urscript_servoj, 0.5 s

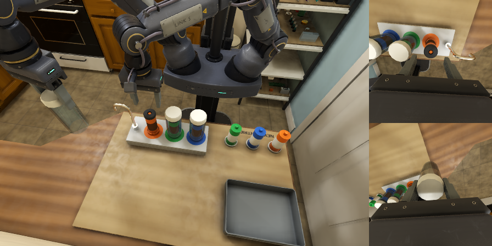R joints 15 35 18 47 -31 98 -172, 558 -371 317, 0 0 -100, -22 -98 0, 56. L joints -51 60 -4 55 -10 80 53, 436 -197 213, 0 0 -100, 1 -100 0, 64. Torso joints 524. Base. Camera 814 -12 660, -58 -9 -81, -17 98 1
servoj([0.2634, 0.6134, 0.3195, 0.8139, -0.5350, 1.7165, -3.0082]) # right
rq_move(124) # right
servoj([-0.8895, 1.0470, -0.0622, 0.9667, -0.1764, 1.4010, 0.9193]) # left
rq_move(106) # left
set_torso([0.524])
set_base([0.000, 0.000, 0.0000])

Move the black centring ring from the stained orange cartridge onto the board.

servoj([0.2641, 0.6114, 0.3198, 0.8173, -0.5344, 1.7151, -3.0076]) # right
rq_move(147) # right
servoj([-0.8745, 1.0862, -0.0667, 1.0501, -0.1807, 1.2766, 0.9261]) # left
